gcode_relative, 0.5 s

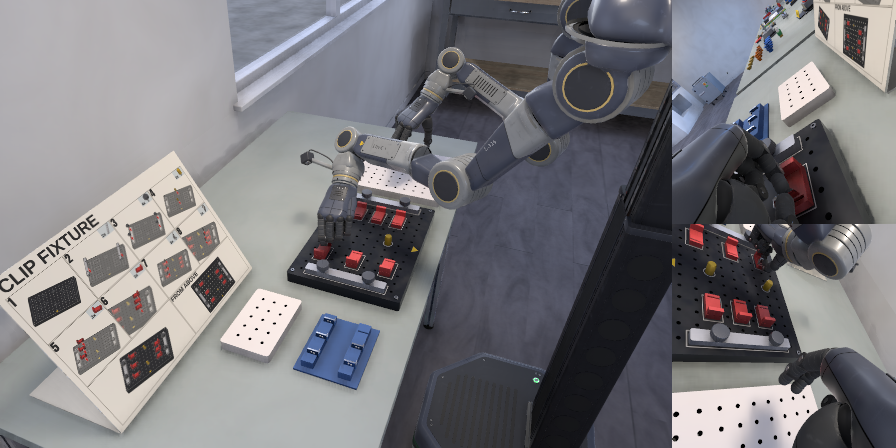R 408 -204 98, 0 0 -100, 62 79 0, 80, tips 15 -1 124, 24 94 125, 6 94 125, -10 40 66, -21 39 59. L 509 158 19, -3 26 -96, 8 -96 -27, 0, tips 18 -38 106, 19 -52 108, 6 -43 68, -10 -42 60, -21 -41 55. Base. Camera 196 962 709, 28 -76 -59, -94 -35 1

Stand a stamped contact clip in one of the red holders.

T1 G91 G1 X0.0 Y0.0 Z0.0 A0.0 B0.0 C0.0 S79.6
T2 G91 G1 X0.8 Y-0.7 Z-6.0
